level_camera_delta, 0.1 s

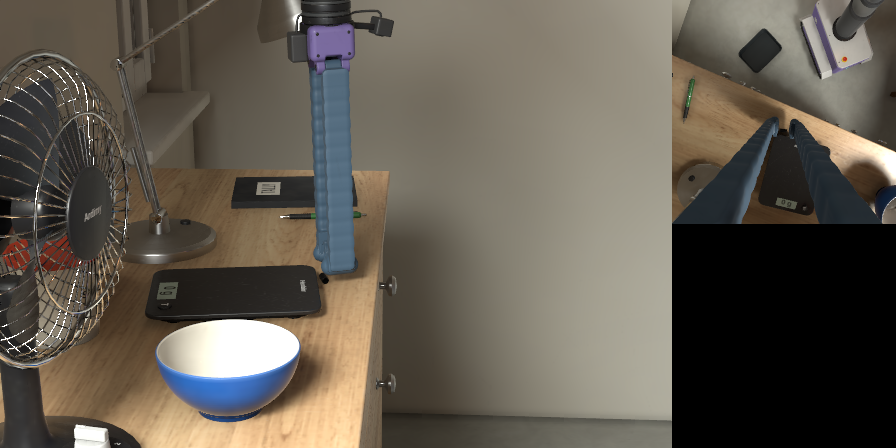R -5 495 1439, 3 100 1, 21 0 -98, 28. Camera 539, 0 30 95, 100 1 0

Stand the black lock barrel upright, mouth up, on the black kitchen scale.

R500510500
